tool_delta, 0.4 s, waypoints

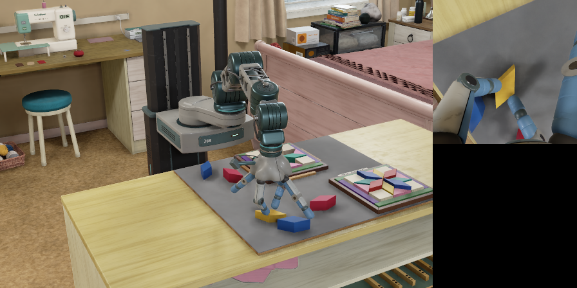R 125 774 1411, 0 100 0, 64 0 77, 21, tips 0 -20 157, 124 0 138, 0 20 158, -124 0 138. Base. Camera 825, -1 38 92, 100 3 0

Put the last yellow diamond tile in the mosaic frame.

R500500503500500500493t500505500i500500500m500495500r500500500 B500500500
